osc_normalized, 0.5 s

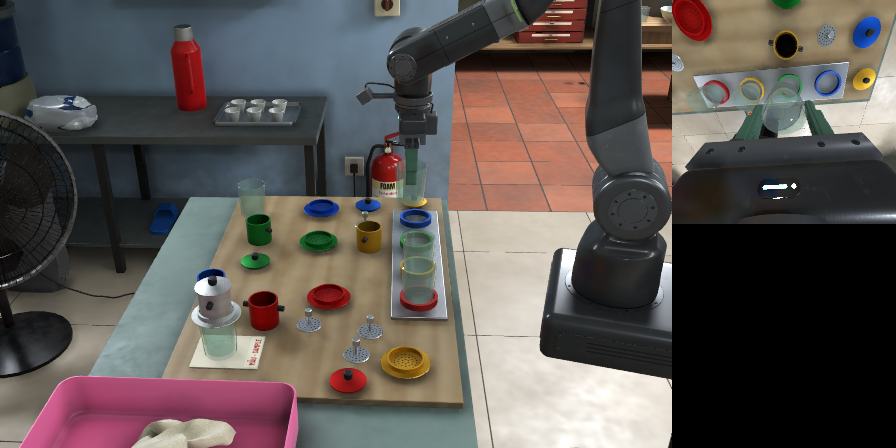R 443 -42 185, 0 1 -100, 25 -97 -1, 59. Base. Camera 151 1195 748, 30 -83 -47, -95 -33 -2

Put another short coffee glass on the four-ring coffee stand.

[-0.060, -0.079, -0.431, 0.000, 0.000, 0.000, 0.11, 0.000, 0.000, 0.000]
